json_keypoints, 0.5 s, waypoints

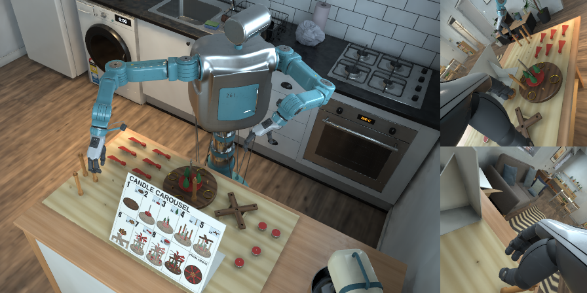R 365 -675 1096, 0 1 -100, 83 -56 -1, 23, tips 15 28 124, 24 66 126, 7 66 125. L 478 -48 1181, 0 0 -100, -5 100 0, 96, tips 15 12 123, 21 -106 124, 4 -106 125. Base. Camera 1460 -623 2264, -66 27 -70, 31 95 8
{"right": {"points": [365.1, -676.3, 1215.6, 347.4, -662.8, 1095.7, 383.0, -687.0, 1095.4], "thumb": [15.1, 27.9, 124.0], "index": [24.0, 66.1, 125.8], "middle": [6.8, 65.8, 125.5]}, "left": {"points": [478.1, -47.8, 1301.4, 474.6, 10.0, 1181.4, 480.8, -105.8, 1181.4], "thumb": [15.2, 12.0, 123.1], "index": [21.2, -105.7, 124.2], "middle": [4.1, -106.2, 125.3]}, "base": [0.0, 0.0, 0.000]}

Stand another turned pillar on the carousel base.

{"right": {"points": [332.0, -776.7, 1191.3, 315.9, -762.2, 1071.3, 348.5, -790.6, 1071.3], "thumb": [15.3, 28.3, 124.0], "index": [24.0, 66.0, 125.8], "middle": [6.8, 65.8, 125.4]}, "left": {"points": [478.3, -47.9, 1301.2, 474.8, 10.0, 1181.3, 480.9, -105.8, 1181.2]}}
